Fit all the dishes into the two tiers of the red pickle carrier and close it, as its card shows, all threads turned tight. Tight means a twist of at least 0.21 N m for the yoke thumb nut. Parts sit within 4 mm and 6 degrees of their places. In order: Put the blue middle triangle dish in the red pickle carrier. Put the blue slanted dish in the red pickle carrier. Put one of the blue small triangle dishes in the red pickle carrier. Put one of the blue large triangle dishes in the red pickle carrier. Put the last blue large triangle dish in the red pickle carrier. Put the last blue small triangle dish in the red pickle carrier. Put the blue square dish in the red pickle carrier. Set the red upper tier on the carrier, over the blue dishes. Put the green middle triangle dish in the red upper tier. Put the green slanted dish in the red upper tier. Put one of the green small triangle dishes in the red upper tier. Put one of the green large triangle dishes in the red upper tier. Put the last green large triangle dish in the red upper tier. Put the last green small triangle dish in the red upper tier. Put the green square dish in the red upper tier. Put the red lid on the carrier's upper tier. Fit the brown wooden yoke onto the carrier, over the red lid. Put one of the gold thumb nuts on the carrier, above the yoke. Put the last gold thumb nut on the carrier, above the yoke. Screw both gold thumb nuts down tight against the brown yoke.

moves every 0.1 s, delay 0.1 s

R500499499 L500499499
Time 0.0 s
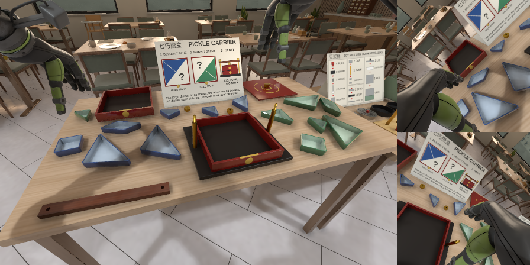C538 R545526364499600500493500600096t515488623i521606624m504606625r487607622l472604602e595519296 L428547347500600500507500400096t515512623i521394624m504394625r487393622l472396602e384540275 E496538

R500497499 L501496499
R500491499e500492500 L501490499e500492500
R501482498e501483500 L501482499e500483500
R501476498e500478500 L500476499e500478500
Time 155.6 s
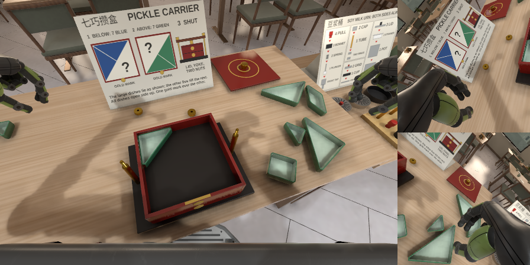C555 R595570320499600499463500593029t515525624i524569626m506568625r490540566l479539560e635547234 L410569320500600500462500407018t515470624i524437625m507436625r490460566l478460559e367550236 E500555

hold
hold
hold
R502509503500504500500t500505500i500494500m500495500
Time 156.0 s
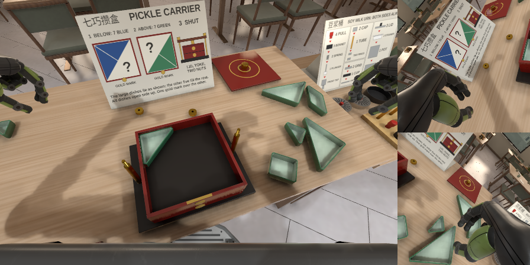C555 R595570320499600500462500593029t515525624i524569626m506568625r490540566l479539560e636548234 L410570320500600500462500407018t515470624i524437625m507436625r490460566l478460559e368550236 E500555

R503518506499509500500
R504520510499514500500t500502500i500497499m500499500
R507517515499519499500t500508498i499495498m500497499r500500499l500500499
R510514520499524499500t500503499i499498499m500498499r499500500
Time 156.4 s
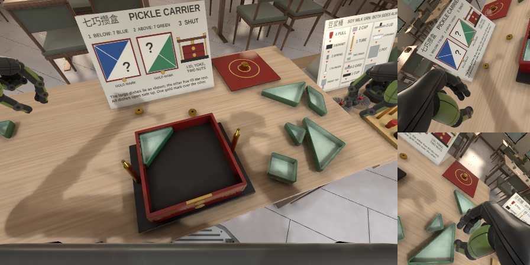C555 R596576323499600499475501597020t515529624i524563626m506564625r490540566l479539560e636548235 L410570320500600500462500407018t515470624i524437625m507436625r490460566l478460559e368550236 E500555

R512512524499528499500t501509497i499495499m500495498r500500498l500500498
R512510525498529500500t501513496i499494499m500493498r500500497l500500497
R513508526498530500500t501513496i499494498m500494498l501500497
R513506527499530500500t499491503i501505501m500504502r500500502l500500502
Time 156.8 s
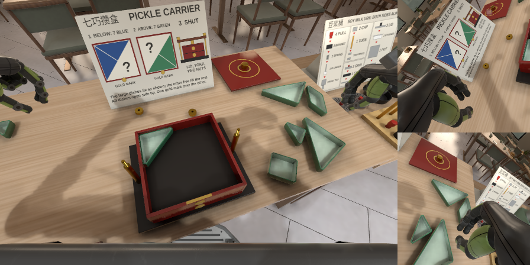C555 R601582332498600496514504599005t516539621i523558624m506559623r490540564l479540558e636550245 L410570320500600500462500407018t515470624i524437625m507436625r490460566l478460559e368550236 E500555

R513506527499530500500r500500502l500500502
R513506526498530500500i501506502r500500502
R513505525498530500500r500500501l500500501e488503538
R513505526499531500500
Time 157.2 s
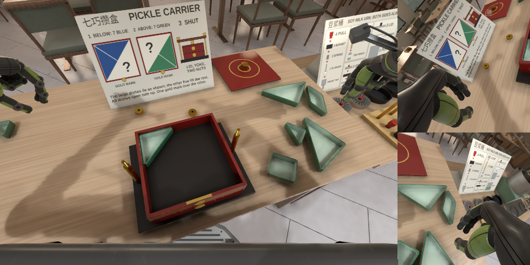C555 R607585344495600495556507583016t515531624i524562625m506563625r490540565l478539559e633553260 L410570320500600500462500407018t515470624i524437625m507436625r490460566l478460559e368550236 E500555

R514506526499531500500r500500501
R513508525499530501500
R513509525499529501500
R513511525500529501500
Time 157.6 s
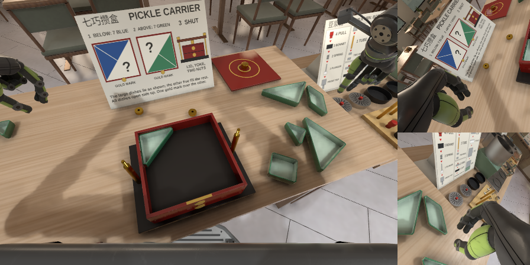C555 R612588355491599496587510548018t515530624i524563625m506563625r490540566l478539559e626555276 L410570320500600500462500407018t515470624i524437625m507436625r490460566l478460559e368550236 E500555

R513514524500530501500
R512518522500528501500
R510522520500524501500
R508526515500520500500
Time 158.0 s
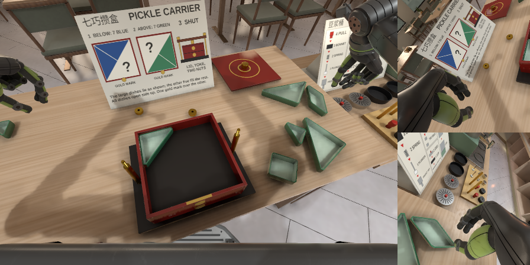C555 R618595366487599499599513506018t515530624i524563625m506563625r490540566l478539559e615557290 L410570320500600500462500407018t515470624i524437625m507436625r490460566l478460559e368550236 E500555

R506528510501515500500
R504525505501510500500
R503519501501505500500
R501510500
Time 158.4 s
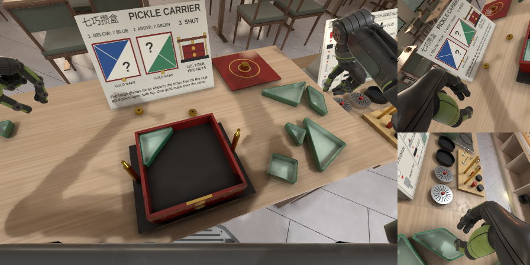C555 R620607371486599502597514482018t515530624i524563625m506563625r490540566l478539559e607561297 L410570320500600500462500407018t515470624i524437625m507436625r490460566l478460559e368550236 E500555

hold
R500499500500500500500
hold
R500499499
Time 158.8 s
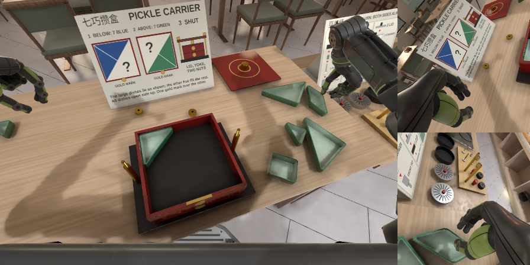C555 R620610372486599503597514481018t515530624i524563625m506563625r490540566l478539559e606562298 L410570320500600500462500407018t515470624i524437625m507436625r490460566l478460559e368550236 E500555

hold
R501501499
R502509499500502500500e498500502
R502518499500504500500
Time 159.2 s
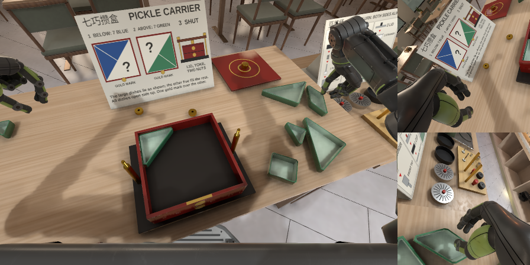C555 R621611372486599503597514480018t515530624i524563625m506563625r490540566l478539559e606563298 L410570320500600500462500407018t515470624i524437625m507436625r490460566l478460559e368550236 E500555

R501520499
R500518500
R501510499
hold
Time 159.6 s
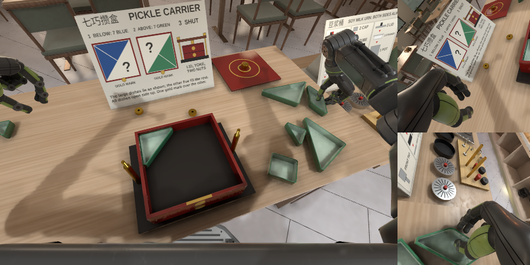C555 R621620372486599503596514477018t515530624i524563625m506563625r490540566l478539559e605565298 L410570320500600500462500407018t515470624i524437625m507436625r490460566l478460559e368550236 E500555

hold
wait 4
R500498498
hold
hold
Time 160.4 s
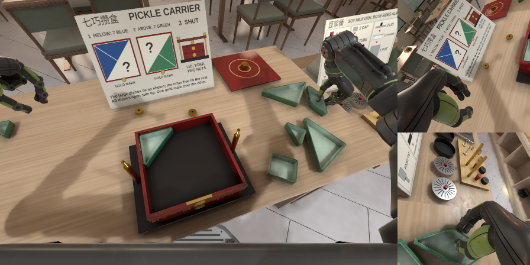C555 R621620371486599503596514477018t515530624i524563625m506563625r490540566l478539559e605566298 L410570320500600500462500407018t515470624i524437625m507436625r490460566l478460559e368550236 E500555

hold
Rt500505500i500495500m500495500
hold
Rt500505500i500494500m500495500
Rt500505500i500494500m500495500
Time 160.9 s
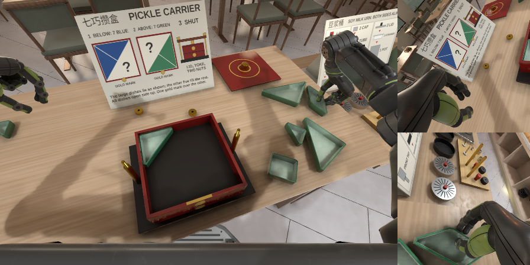C555 R621620371486599503596514477011t515533624i524559626m506560625r490540566l478539559e605566298 L410570320500600500462500407018t515470624i524437625m507436625r490460566l478460559e368550236 E500555

Rt500505500i500494500m500495500
Rt500505500i500494500m500495500
Ri500499500m500495500
Rt500506498i499496498m500498498r500500499
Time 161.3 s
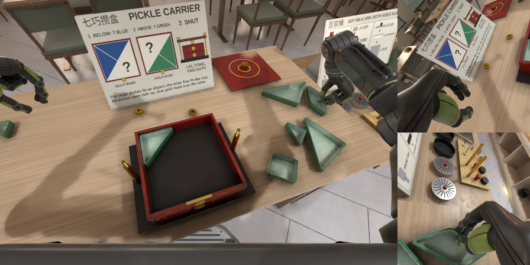C555 R621619371486599503596514477001t515538625i524554626m506554626r490540566l478539559e605566298 L410570320500600500462500407018t515470624i524437625m507436625r490460566l478460559e368550236 E500555

Rt501512495i498494497m500496497r500500497l501500498
Rt502517493i498492496m499494496
Rt502515494r500500497l501501497
Rt502515495i498491497m499493497r500500497
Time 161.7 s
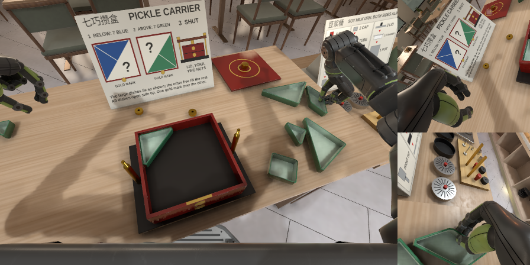C555 R621620371486599503596514477000t515539624i524553626m506554625r490540564l479539558e605566298 L410570320500600500462500407018t515470624i524437625m507436625r490460566l478460559e368550236 E500555

Rr500500497l501500498
R501498499r500500497l500500498
R500492499500498500500
R498481498500495500500t502516494r500501497l500500498
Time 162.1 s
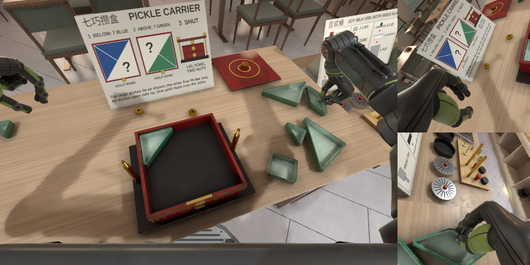C555 R621620371486599503596514477000t515539624i524553626m505553625r490540560l479540555e605566298 L410570320500600500462500407018t515470624i524437625m507436625r490460566l478460559e368550236 E500555

R494473497501490501500
R490470495500485501500r500501498l500501498
R486472492500480500500
R481474491500476500500
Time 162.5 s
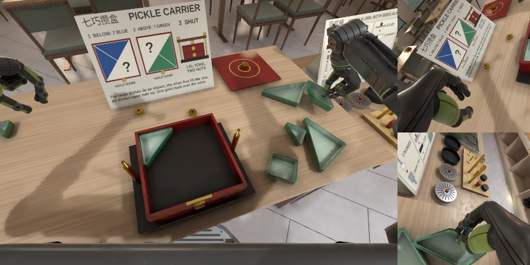C555 R618610370486599501599514492000t515539624i524553626m505553625r490541558l479540553e610562295 L410570320500600500462500407018t515470624i524437625m507436625r490460566l478460559e368550236 E500555

R478478490499473500500r499501499l500501499e517491483
R476480490499470501500
R476484489499470501500
R475486489500470501500r500502499
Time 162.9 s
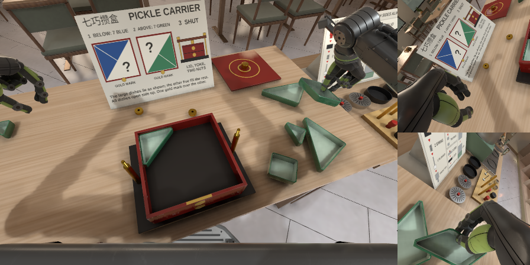C555 R609600366487599495594514531000t515539624i524553626m505553625r490542556l478542552e617559288 L410570320500600500462500407018t515470624i524437625m507436625r490460566l478460559e368550236 E500555

R475488489500470501500
R475489489500471501500
R474490489500470501500
R474491489500470501500
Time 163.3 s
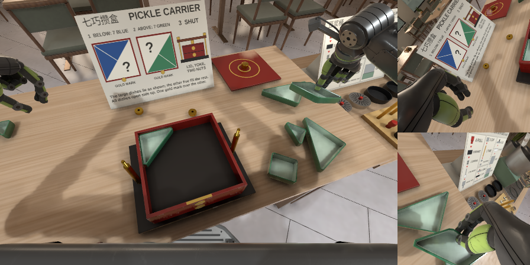C555 R598594362490599490570514570000t515539624i524553626m505553625r490543556l478542551e622558282 L410570320500600500462500407018t515470624i524437625m507436625r490460566l478460559e368550236 E500555

R475492489500470500500
R475493489500471500500e505494493
R474493488499471501500e504496494
R474493488499470501500e502498497
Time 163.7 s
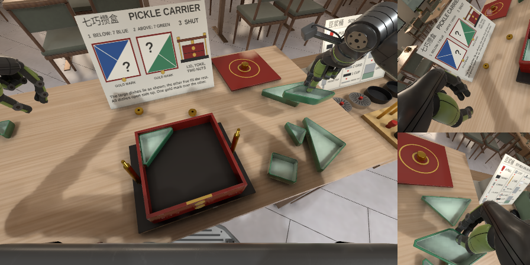C555 R587591357496599487532514594000t515539624i524553626m505553625r490543556l478542551e625557278 L410570320500600500462500407018t515470624i524437625m507436625r490460566l478460559e368550236 E500555

R474495489500470501500
R474495489500470501500
R474495488500470500500
R474496488500470500500
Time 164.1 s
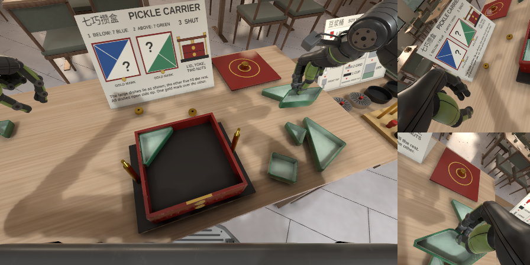C555 R576589352501599486487514598000t515539624i524553626m505553625r490543556l478542551e625556277 L410569320500600500462500407018t515470624i524437625m507436625r490460566l478460559e368550236 E500555

R475496488499471501500
R474496488499471501500
R474496488500470500500
R474497488500470500500
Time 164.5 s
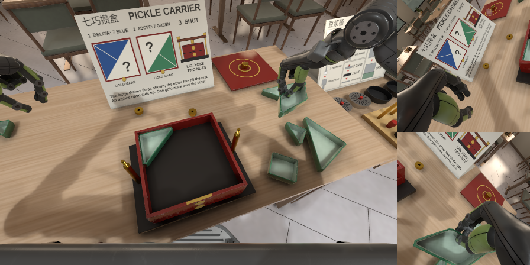C555 R564587347507599488446514583000t515539624i524553626m505553625r490543556l478542551e624557280 L410569320500600500462500407018t515470624i524437625m507436625r490460566l478460559e368550236 E500555

R474497488500470500500
R475497488500470500500
R475498488499470500500e488501515
R475498488499470501500e485501517
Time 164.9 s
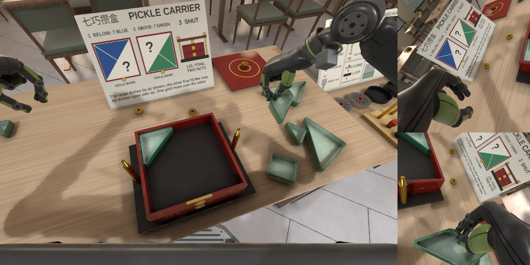C555 R553587342512599493415514550000t515539624i524553626m505553625r490543556l478542551e619559285 L410569320500600500462500407018t515470624i524437625m507436625r490460566l478460559e368550236 E500555

R475498488500470500500e484500518
R475499487500471500500
R475498487499471500500
R475497488500471500500
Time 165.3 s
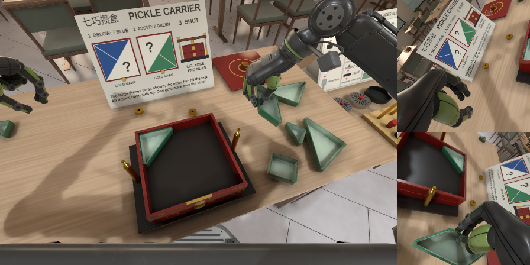C555 R541587337514599499401514507000t515539624i524553626m505553625r490543556l478542551e613559293 L410570320500600500462500407018t515470624i524437625m507436625r490460566l478460559e368550236 E500555

R475499488500470500500
R476499488500470500500
R476499488500471500500
R476499487499471500500
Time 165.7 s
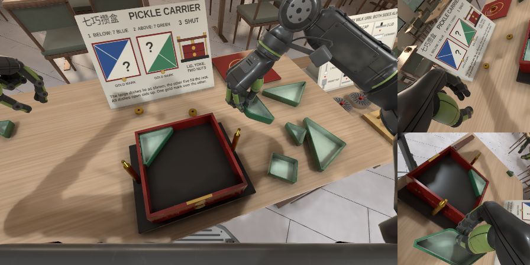C555 R530586333513599506408514463000t515539624i524553626m505553625r490543556l478542551e602560302 L410569320500600500462500407018t515470624i524437625m507436625r490460566l478460559e368550236 E500555

R476500487499470500500
R477500488500471500500e470497515
R477500488500471500500e470490514
R476500488500470500500e470484513
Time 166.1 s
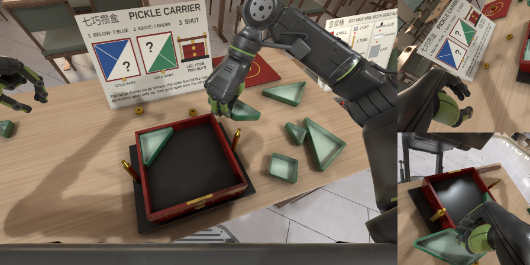C555 R519587328509599510434514426000t515539624i524553626m505553625r490543556l478542551e589560309 L410570320500600500462500407018t515470624i524437625m507436625r490460566l478460559e368550236 E500555

R477501488500471500500e472479511
R477501489500471500500e471475510
R478502489500470500500e468478508
R478502489500470500500e469476505
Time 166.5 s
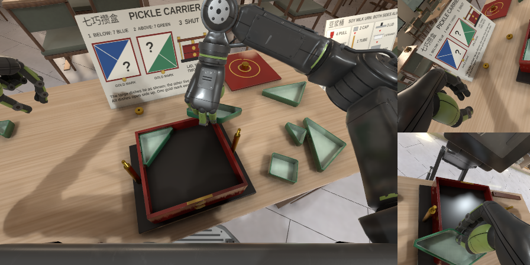C555 R508587323504599513473514405000t515539624i524553626m505553625r490543556l478542551e576551314 L410569320500600500462500407018t515470624i524437625m507436625r490460566l478460559e368550236 E500555

R480503490500472501500e470473503
R483504491500476500500e473479501
R487504493500480500500e476491501
R491506495500484501500e481497501
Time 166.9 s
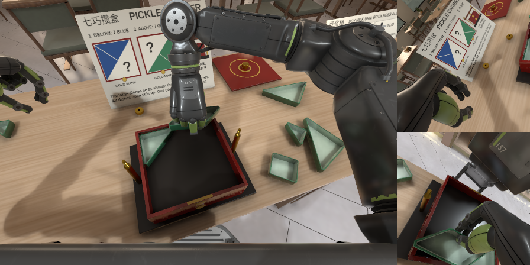C555 R499590319498599514514514402000t515539624i524553626m505553625r490543556l478542551e563542316 L411570320500600500462500407018t515470624i524437625m507436625r490460566l478460559e369550236 E500555

R496505497500490501500e489496500
R500501498501496500500
hold
R501499499500500500500
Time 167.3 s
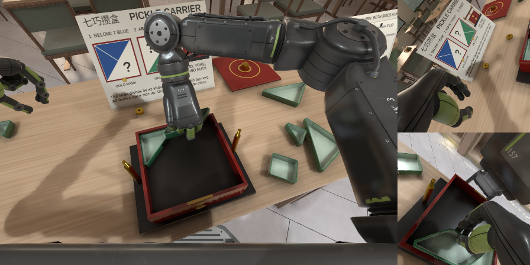C555 R496592318496599513530514406000t515539624i524553626m505553625r490543556l478542551e559541316 L411570320500600500462500407018t515470624i524437625m507436625r490460566l478460559e369550236 E500555

hold
hold
R500504497500502501500
R499509496500504501500
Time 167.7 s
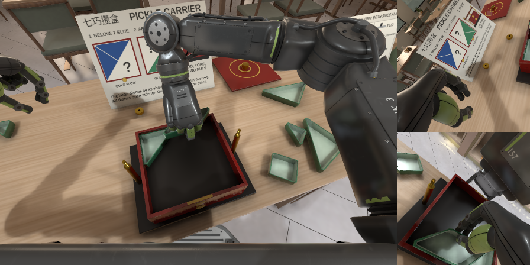C555 R496592318496599513530514406000t515539624i524553626m505553625r490543556l478542551e559541316 L411570320500600500462500407018t515470624i524437625m507436625r490460566l478460559e368550236 E500555

R500512498
R501514499
R501514500
R501512500
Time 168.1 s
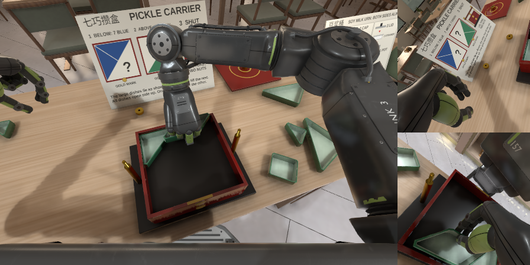C555 R495598317496599513527514405000t515539624i524553626m505553625r490543556l478542551e559544316 L411570320500600500462500407018t515470624i524437625m507436625r490460566l478460559e368550236 E500555

R501510500
R500508501
R500506501
R501504500e498499500
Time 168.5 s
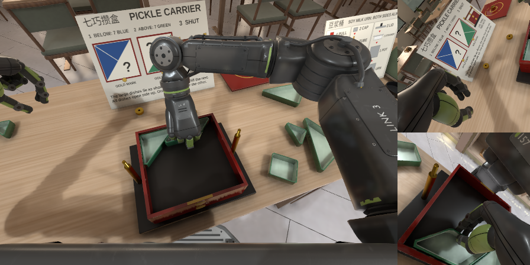C555 R495603318496599513527514405000t515539624i524553626m505553625r490543556l478542551e559547316 L411570320500600500462500407018t515470624i524437625m507436625r490460566l478460559e368550236 E500555

R501502499
hold
hold
Rt501512496i498493497m500495498
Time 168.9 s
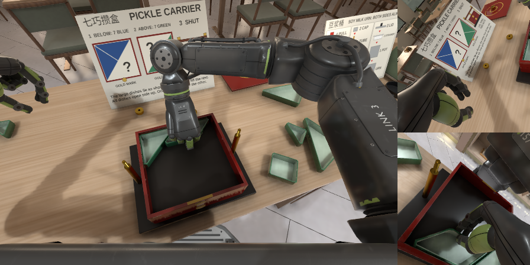C555 R495604318496599513527514405000t515539624i524553626m505553625r490543556l478542551e559547316 L411570320500600500462500407018t515470624i524437625m507436625r490460566l478460559e368550236 E500555

Rt500504499i499498499m500498499
Rt500499500i500501500m500501500
Rt500497500i500503500m500503500
Rt500495500i500505500m500505500
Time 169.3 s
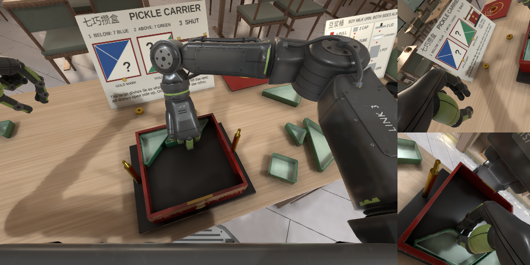C555 R495604318495599513527514405001t515538625i524553626m506554625r490543556l478542551e558547316 L411570320500600500462500407018t515470624i524437625m507436625r490460566l478460559e368550236 E500555

Rt500491500i500511500m500509500r500498504l500498503
Rt500494500i500508500l500499503
Rt500497500r500498507l500499504
Rm501501500r500500504
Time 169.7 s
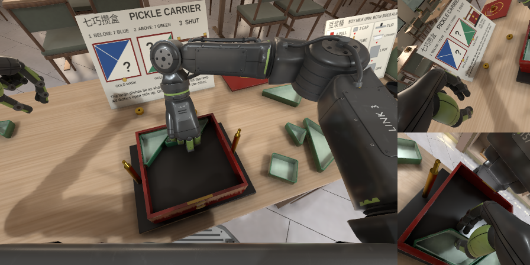C555 R495605318495599513527514405018t515530625i524563626m506562625r490542559l478541554e559547316 L411570320500600500462500407018t515470624i524437625m507436625r490460566l478460559e368550236 E500555

Rt500501500r500500504l501498504
R502497499 L500500499
R503487499500502500500r500500502l501499503 L496509500500499500500
R504476499500504500500r500500502 L491518502500497500500
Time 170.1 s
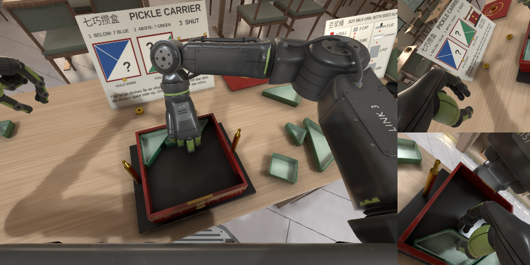C555 R495604318495599513527514405018t515530625i524563626m507563625r490541564l478539558e559547316 L410570320500600500462500407018t515470624i524437625m507436625r490460566l478460559e368550236 E500555

R509470499500508500500r500499501 L480521506500494500500
R514468499500513500500r500499501 L468519509500491501500
R519469500499519500500e525484496 L459516512500489501500
R524473499499523500500e533483493 L455512514500489501500
